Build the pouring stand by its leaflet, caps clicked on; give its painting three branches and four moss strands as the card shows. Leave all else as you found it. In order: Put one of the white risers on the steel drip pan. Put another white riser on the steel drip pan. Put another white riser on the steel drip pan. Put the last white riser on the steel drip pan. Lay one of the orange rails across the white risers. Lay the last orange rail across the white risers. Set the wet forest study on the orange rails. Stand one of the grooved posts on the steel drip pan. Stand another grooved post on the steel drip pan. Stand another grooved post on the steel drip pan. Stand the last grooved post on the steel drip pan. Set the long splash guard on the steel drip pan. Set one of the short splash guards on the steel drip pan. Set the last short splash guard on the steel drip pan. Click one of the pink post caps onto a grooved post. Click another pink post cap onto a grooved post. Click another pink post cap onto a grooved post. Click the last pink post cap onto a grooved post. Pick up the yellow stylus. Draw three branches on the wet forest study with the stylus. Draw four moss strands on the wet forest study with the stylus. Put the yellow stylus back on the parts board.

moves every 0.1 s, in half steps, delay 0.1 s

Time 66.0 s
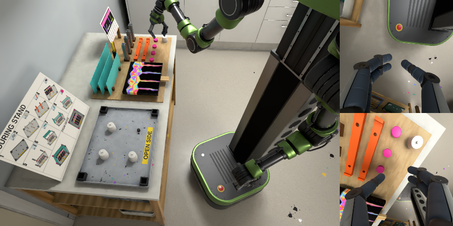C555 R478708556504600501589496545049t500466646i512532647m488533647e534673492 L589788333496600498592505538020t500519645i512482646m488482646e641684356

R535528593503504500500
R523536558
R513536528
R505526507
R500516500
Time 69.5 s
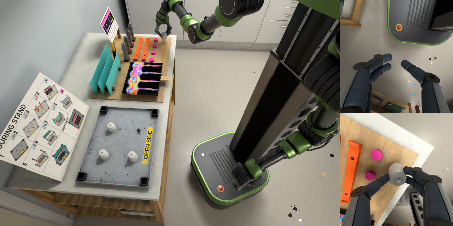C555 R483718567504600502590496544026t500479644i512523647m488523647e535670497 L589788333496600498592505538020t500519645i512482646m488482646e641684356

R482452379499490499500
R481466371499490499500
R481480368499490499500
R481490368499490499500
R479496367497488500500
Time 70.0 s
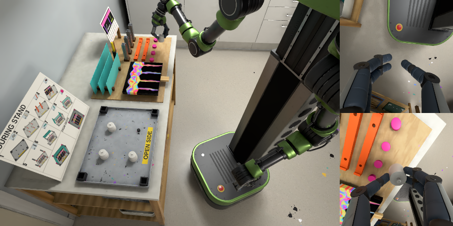C555 R479708543504600503586495550026t500479644i512523647m488523647e536680481 L589788333496600498592505538020t500519645i512482646m488482646e641684356

R479500367497488500500
R479502367499488501500
R481502368500490500500
R482502366500490500500
R482502366499490499500
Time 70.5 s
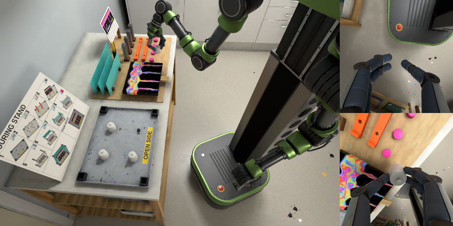C555 R474708514503600504582495558026t500479644i512523647m488523647e540688465 L589788333496600498592505538020t500519645i512482646m488482646e641684356

R482502366497490500500
R481502368497490500500
R481502368499488501500
R481502368500488500500
R481502368500490500500
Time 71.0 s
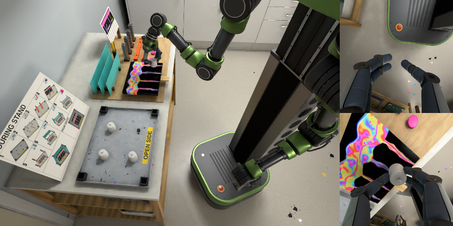C555 R470708482503600504576495565026t500479644i512523647m488523647e547692450 L589788333496600498592505538020t500519645i512482646m488482646e641684356

R480502369499490501500
R480502369499490501500
R481502368497488500500
R481502368497488500500t500530485i500471487m500471487
R481502368497490500500
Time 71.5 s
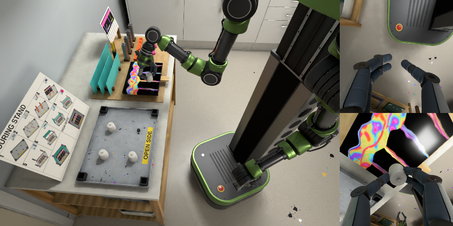C555 R465709453503600504571495571026t500479644i512523647m488523647e550692444 L589788333496600498592505538020t500519645i512482646m488482646e641684356

R481502368499490501500
R480502369500490500500
R481502371500488500500
R481502371499490501500
R480504369499490501500
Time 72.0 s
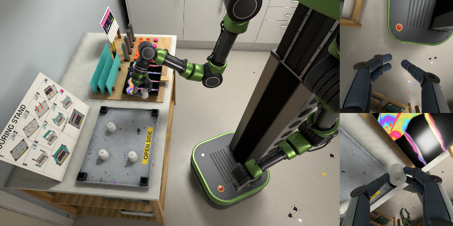C555 R460710424503600505565494576026t500479644i512523646m488523647e546692440 L589788333496600498592505538020t500519645i512482646m488482646e641684356

R481508368497490500500
R481512371497488500500
R483518375497490500500
R484528392499492501500
R486534413499494501500t500530486
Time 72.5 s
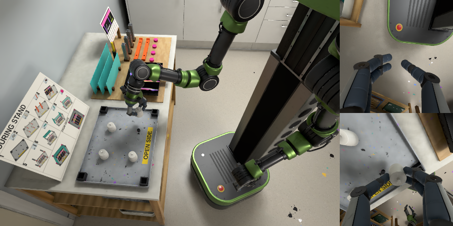C555 R456712398503600505559494581026t500479644i512523646m488523647e540690434 L589788333496600498592504538020t500519645i512482646m488482646e641684356

R494536447
R499534475499496501500
R501530493
R501524499
R501514501
